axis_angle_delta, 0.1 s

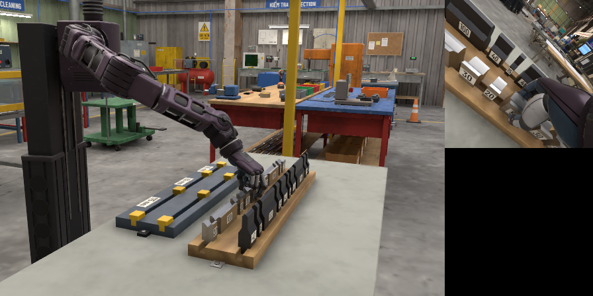R 593 -321 44, -1 0 -100, 96 -28 -1, 22, tips 13 22 104, 20 57 105, 5 57 105, -8 34 55, -18 33 50. Base. Camera 626 -1378 404, -10 97 -22, 99 11 2

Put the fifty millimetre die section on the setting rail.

position: 0.0 0.0 0.0; gripper: 0.6; thumb: 0.2 2.0 -0.7; index: -0.1 -1.1 -0.3; middle: -0.1 -1.1 -0.4; ring: 0.0 0.0 -0.3; little: 0.1 0.0 -0.2
base: 0.0 0.0 0.0
